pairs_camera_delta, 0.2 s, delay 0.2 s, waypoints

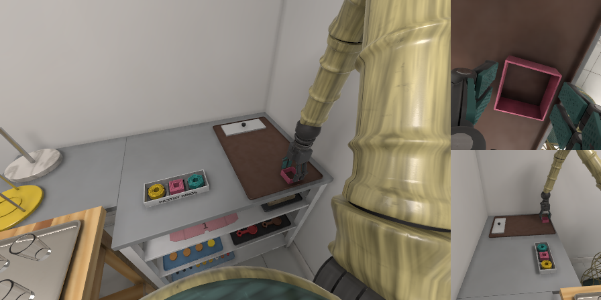R 304 97 794, 0 77 64, 36 60 -71, 76. Base. Head -24 41. Camera 1479, 0 -75 -66

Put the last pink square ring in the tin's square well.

position x=+0 y=+1 z=+1 rotation rx=+0.1 ry=-0.4 rz=-0.3 grip=-16 | base forward=+0 left=+0 turn_left=+0.0 | head pan=+0.6 tilt=+0.0
